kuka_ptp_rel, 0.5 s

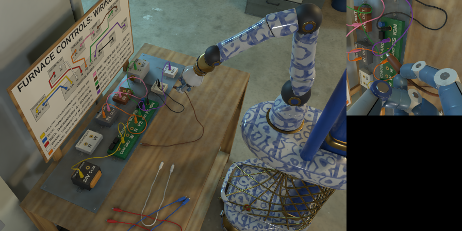R joints -6 4 14 124 -23 24 -119, 505 122 1044, 51 3 -86, -80 38 -46, 13, tips 0 28 101, 8 -1 142, -7 -2 141. Torso joints 537. Base. Camera 132 1041 2071, 26 -58 -77, -91 -41 1

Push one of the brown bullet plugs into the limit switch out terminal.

PTP_REL {A1 11.03, A2 -10.67, A3 -9.20, A4 -7.67, A5 23.79, A6 22.31, A7 -5.98}
GRIP(12.3)
